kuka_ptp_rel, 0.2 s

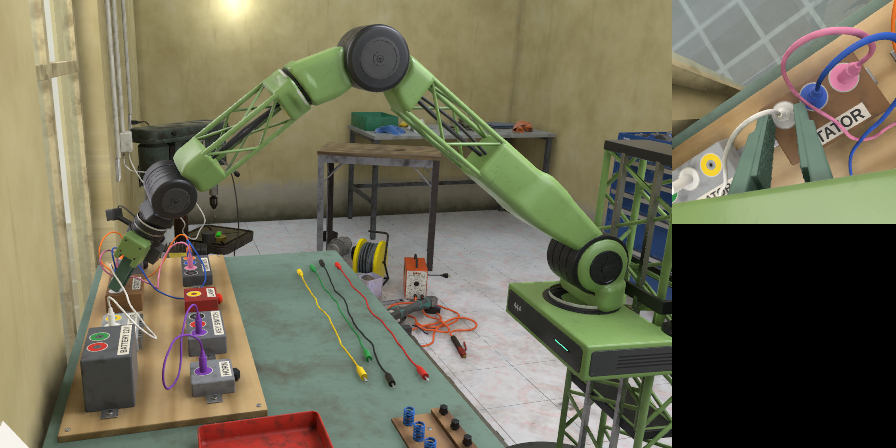R joints -2 47 81 -23 24 36, 1104 5 909, 49 -13 -86, -26 -97 0, 21. Torso joints 550. Base. Camera 882 1216 1374, -18 -95 -27, -98 18 2

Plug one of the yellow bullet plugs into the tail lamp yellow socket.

PTP_REL {A1 -0.02, A2 -0.09, A3 0.07, A4 0.01, A5 0.02, A6 0.00}
